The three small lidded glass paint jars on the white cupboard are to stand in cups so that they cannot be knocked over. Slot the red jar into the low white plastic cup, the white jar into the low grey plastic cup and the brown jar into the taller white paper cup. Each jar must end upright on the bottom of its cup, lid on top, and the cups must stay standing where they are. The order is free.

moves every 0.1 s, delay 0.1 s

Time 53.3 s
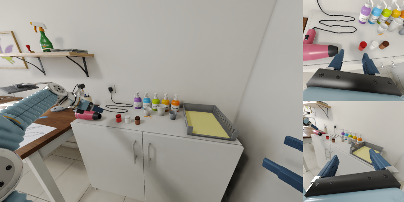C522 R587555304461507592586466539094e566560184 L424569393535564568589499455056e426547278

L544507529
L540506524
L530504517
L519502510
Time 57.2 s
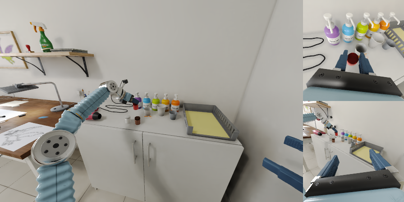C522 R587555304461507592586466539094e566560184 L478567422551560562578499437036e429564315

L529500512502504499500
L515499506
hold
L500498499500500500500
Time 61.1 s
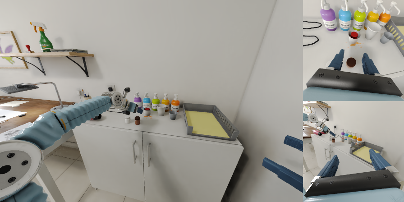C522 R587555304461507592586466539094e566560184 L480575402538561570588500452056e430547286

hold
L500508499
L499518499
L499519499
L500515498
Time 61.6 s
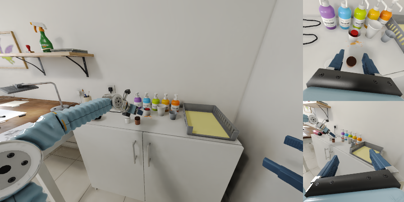C522 R587555304461507592586466539094e566560185 L480579401538561570588500452056e430547286

L500510499
L499507499
hold
hold
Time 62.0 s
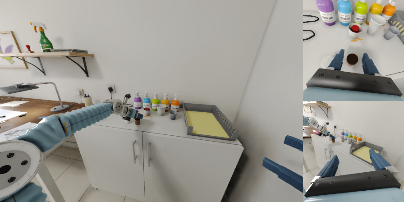C522 R587555304461507592586466539094e566560184 L480584401538561570588500452056e430547286

L500499499
L500499499500500500477
hold
hold
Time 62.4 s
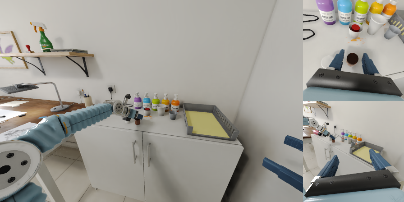C522 R587555304461507592586466539094e566560185 L480585401538561570588500452048e430547285

hold
L500492499
L500483499
L502470501501501499500
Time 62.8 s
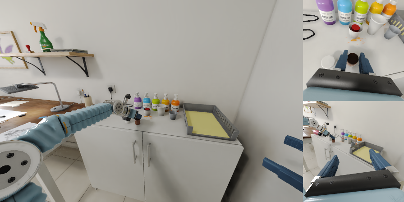C522 R587555304461507592586466539094e566560184 L480583401538561569588500452036e430547285

L505459503502503499500
L512455507502504498500
L520457513503505498500
L529467519504506498500
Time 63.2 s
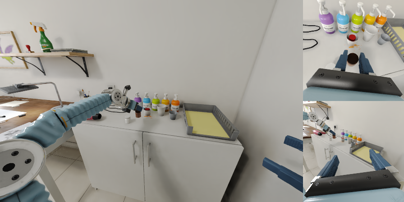C522 R587555304461507592586466539094e566560185 L484567404542559569585499448036e431549292

L536479523504506498500
L540489526504505497500
L540495526504505497500
L534497523503504498500
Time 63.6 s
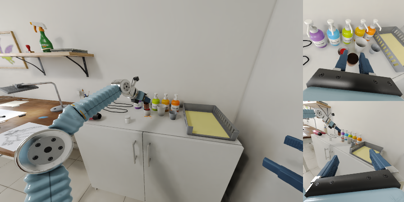C522 R587555304461507592586466539094e566560184 L497560413549555568581500442036e436553304

L526498518502503499500
L517498510502502499500e510511517
L506498503e501506507
L500498500e499501502
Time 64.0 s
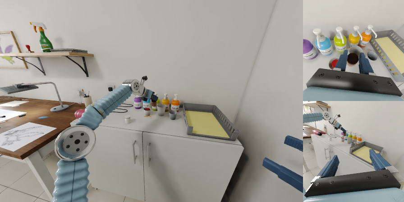C522 R587555304461507592586466539094e565560184 L509560420553552567578500438036e444559315

hold
hold
L506498505
L514498510501501499500
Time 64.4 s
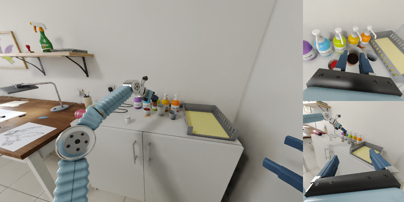C522 R587555304461507592586466539094e566560184 L509560421553551567578500438036e445560317

L523501515501502499500
L525501517502503499500
L523502516
L517504512501501499500
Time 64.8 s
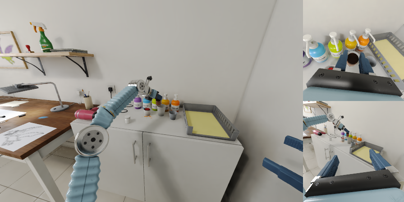C522 R587555304461507592586466539094e566560184 L518560427556550566576500435036e453565323

L511511507499500501500
L505519504497500503500
L502525503495500504500
L502528502494500505500
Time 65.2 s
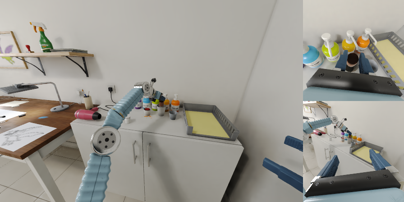C522 R587555304461507592586466539094e565560184 L523566431555552565576500435036e460569327

L501523501495500504500
L500516500497500503500
L499510500
L500506499499500501510
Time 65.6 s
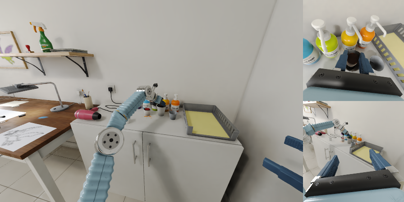C522 R587555304461507592586466539094e566560184 L524576432552560561576500435036e462572329

L499502499499500500503
hold
hold
hold
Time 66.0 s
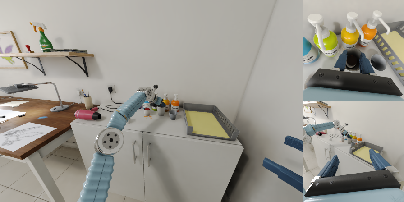C522 R587555304461507592586466539094e566560184 L524578432552561560576500435039e461572330

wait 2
L500496499500500500495
L500492499
L499485499502500499500
L496480498503500498500
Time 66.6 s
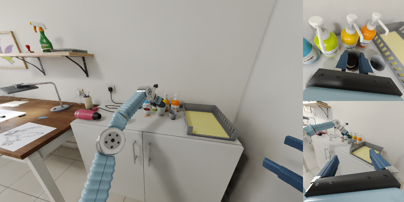C522 R587555304461507592586466539094e566560184 L524576432552561560576500435034e463572330

L483476491502498498500
L469476485500496499522
L457483480498495501500
L452492479497495503500e461480476
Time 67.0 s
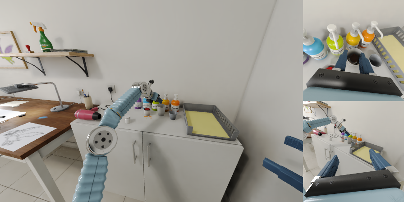C522 R587555304461507592586466539094e566560184 L515567428551559563578499438045e457567326

L450497478497494502500e461480471
L451498477498494501500
L451499477499494501500
L451499478499494501500
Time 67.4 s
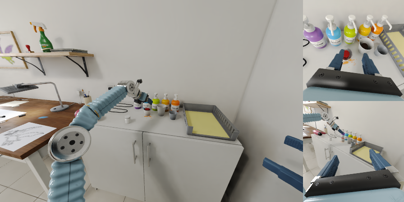C522 R587555304461507592586466539094e566560184 L494567419544562566583500445056e440558313

L452500478499494500500
L453502478499494500500
L457509480499495501500
L462516483500496501500
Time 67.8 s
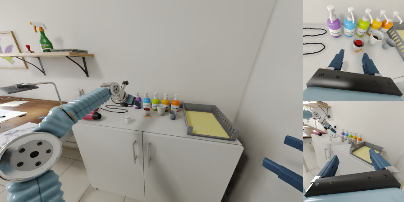C522 R587555304461507592586466539094e566560184 L474568410537562569588499453056e431551297

L472517487
L482512491499499500500
L491506495
L497501498
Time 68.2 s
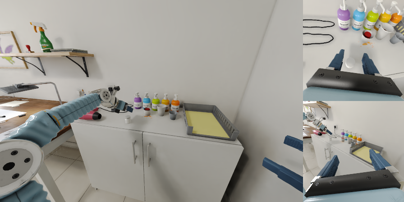C522 R587555304461507592586466539094e566560185 L463575405535563570589500455056e429548287

hold
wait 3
L501498500
hold
hold
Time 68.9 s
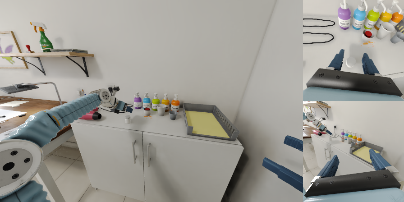C522 R587555304461507592586466539094e566560184 L463575405535563569589500455056e428548286

hold
L500508499501500500500
L500518500
L500520500501500500500
L500516499
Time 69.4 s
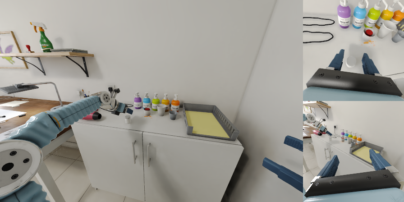C522 R587555304461507592586466539094e566560184 L463580405535562570589500455056e428548286

L500510499
L500506499
L500503499
hold
